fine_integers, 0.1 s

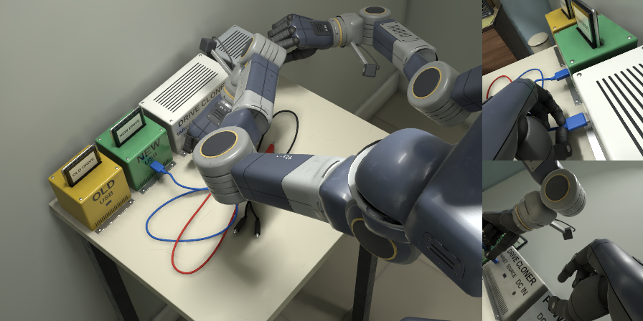R 637 -3 106, 44 76 -47, -5 54 84, 11, tips 15 29 124, 15 66 125, 6 43 74, -10 40 66, -21 39 59. L 595 206 30, 29 12 -95, 27 -96 -4, 0, tips 15 -37 106, 19 -53 108, 7 -45 63, -10 -43 56, -22 -42 51. Base. Camera -226 610 1112, 53 -32 -78, -59 -80 -7
63740,-324,10593,2377,23676,13047,1077,1510,2858,12440,1518,6553,12537,591,4316,7370,-989,4017,6610,-2108,3919,5948,59545,20562,3038,-29926,-4021,-4677,0,1532,-3708,10612,1894,-5264,10798,689,-4535,6278,-1006,-4317,5620,-2161,-4192,5079,0,0,0

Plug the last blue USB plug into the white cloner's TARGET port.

63813,-309,10533,2384,23687,13047,1060,1501,2863,12443,1490,6585,12524,573,4336,7345,-997,4008,6553,-2075,3924,5956,60523,20772,3170,-29932,-3988,-4760,0,1876,-4694,10120,2126,-4287,10197,689,-4555,6254,-1020,-4340,5617,-2119,-4194,5057,4,6,-1
